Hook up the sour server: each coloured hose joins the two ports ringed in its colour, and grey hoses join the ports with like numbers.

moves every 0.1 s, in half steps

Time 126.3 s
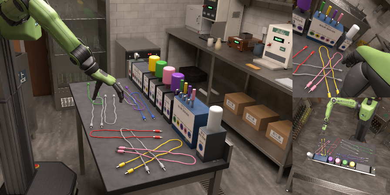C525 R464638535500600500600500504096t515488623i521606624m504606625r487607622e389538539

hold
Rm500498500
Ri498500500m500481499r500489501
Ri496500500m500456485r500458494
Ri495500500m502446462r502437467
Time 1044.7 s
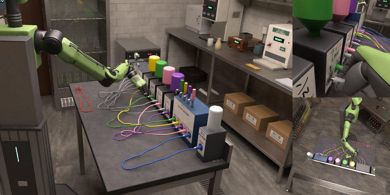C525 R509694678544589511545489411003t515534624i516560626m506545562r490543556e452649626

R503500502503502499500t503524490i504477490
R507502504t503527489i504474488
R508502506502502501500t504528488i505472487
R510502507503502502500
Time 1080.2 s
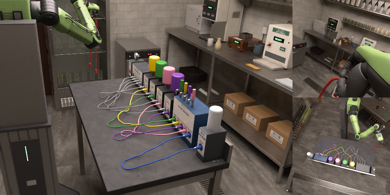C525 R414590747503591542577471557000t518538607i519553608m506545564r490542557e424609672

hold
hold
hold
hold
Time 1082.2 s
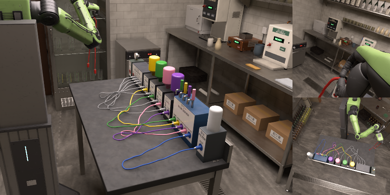C525 R414590747503591542577471557000t518538607i519553608m506545564r490542557e424609672

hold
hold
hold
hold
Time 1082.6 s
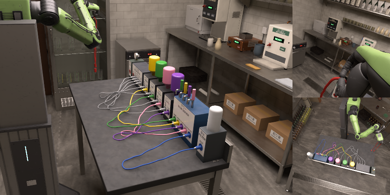C525 R414590747503591542577471557000t518538607i519553608m506545564r490542557e424609672

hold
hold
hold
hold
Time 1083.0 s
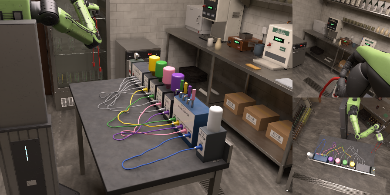C525 R414590747503591542577471557000t518538607i519553608m506545564r490542557e424609672

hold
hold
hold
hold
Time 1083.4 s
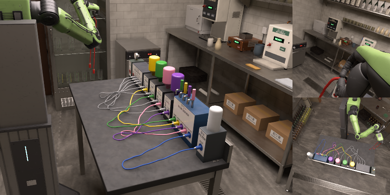C525 R414590747503591542577471557000t518538607i519553608m506545564r490542557e424609672

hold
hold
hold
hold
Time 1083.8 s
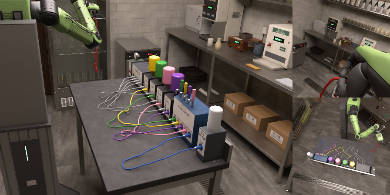C525 R414590747503591542577471557000t518538607i519553608m506545564r490542557e424609672

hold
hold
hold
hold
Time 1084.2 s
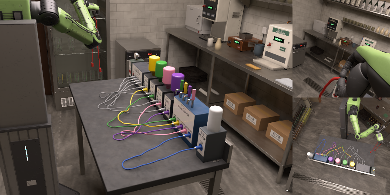C525 R414590747503591542577471557000t518538607i519553608m506545564r490542557e424609672

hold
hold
R502500501498500499500
R507500504497500498500
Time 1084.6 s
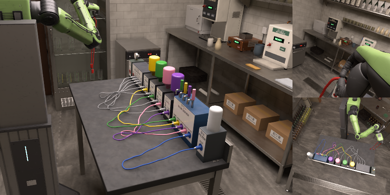C525 R415590747503591542577471557000t518538607i519553608m506545564r490542557e424608672

R514498507493500496500
R521498509492500494500
R528498512488500492500
R536498514486500493500
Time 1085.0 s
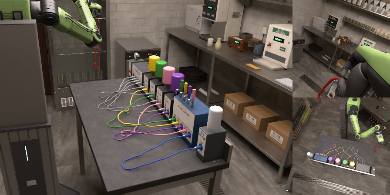C525 R419590749507593536576472559000t518538607i519553608m506545564r490542557e424606674

R544498517484504494500
R553498521483506496500
R561498524482506498500
R570498525483508501500
